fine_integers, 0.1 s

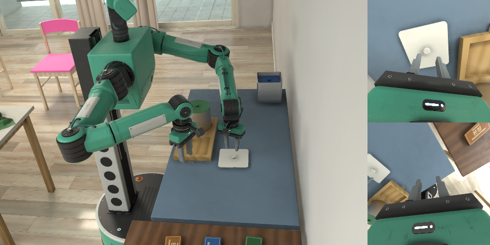R 397 -460 242, 0 0 -100, -45 -89 0, 37. L 545 -166 67, 0 0 -100, -94 35 0, 37. Base. Camera 671 -1594 1131, -19 82 -54, 98 17 -9
39724,-45978,24211,-30540,7324,53,3725,54498,-16603,6652,17950,-25776,-5,3723,0,0,0

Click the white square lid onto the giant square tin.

39718,-45913,24251,-30540,7319,62,3725,54798,-16894,5164,17959,-25822,119,3723,19,-13,-4
